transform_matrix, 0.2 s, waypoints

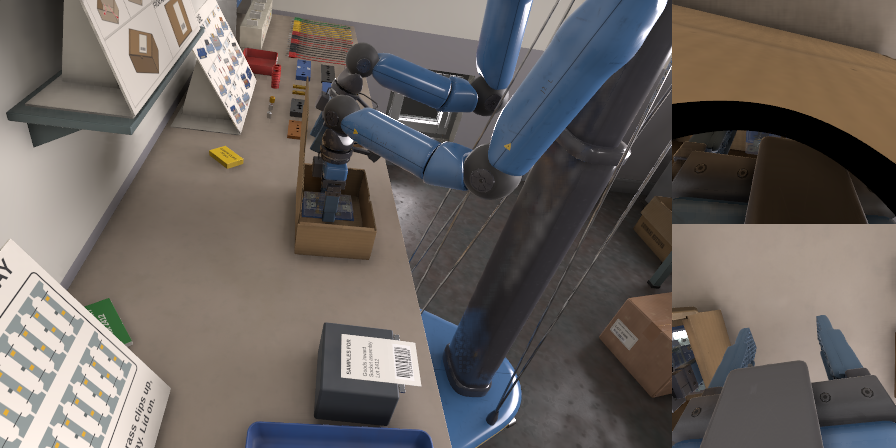R 415 -211 90, 34 0 -94, 0 -100 0, 68. L 384 -37 18, 0 0 -100, 2 -100 0, 86. Base. Camera 498 843 623, -13 -79 -59, -99 5 15
right matrix: 0.939 -0.005 0.343 0.415 -0.005 -1.000 0.000 -0.211 0.343 -0.002 -0.939 0.090; gripper: 0.068
left matrix: 1.000 0.023 -0.003 0.384 0.023 -1.000 -0.001 -0.037 -0.003 0.001 -1.000 0.018; gripper: 0.086
base: 0.000 0.000 0.000

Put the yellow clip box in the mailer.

right matrix: 0.941 -0.031 0.338 0.416 -0.031 -1.000 -0.006 -0.212 0.338 -0.005 -0.941 0.104
left matrix: 1.000 0.023 -0.003 0.384 0.023 -1.000 -0.002 -0.037 -0.003 0.002 -1.000 0.031
